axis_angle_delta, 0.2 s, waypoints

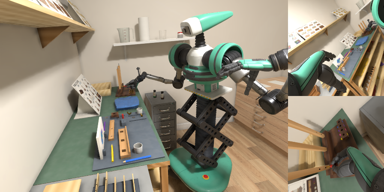R 349 -693 856, 91 -32 -27, -41 -67 -61, 0, tips 15 39 123, 24 52 125, 6 58 127, -10 42 56, -21 39 53. L 290 432 1110, 28 -40 -87, -49 72 -49, 96, tips 15 12 123, 21 -106 124, 4 -106 125, -13 -107 122, -28 -104 102. Base. Camera 865 849 1315, -39 -86 -34, -90 44 -8

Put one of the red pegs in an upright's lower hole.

right position: 0.3 -0.1 0.0; rotation: 0.43 0.61 -0.66 0.8; gripper: 0.0; thumb: 0.2 1.7 -0.7; index: -0.2 -0.8 -0.3; middle: 0.0 -0.9 -0.4; ring: 0.0 0.0 -0.1; little: 0.1 0.0 0.0
left position: 0.0 0.0 0.0; rotation: 0.70 -0.70 -0.12 0.1
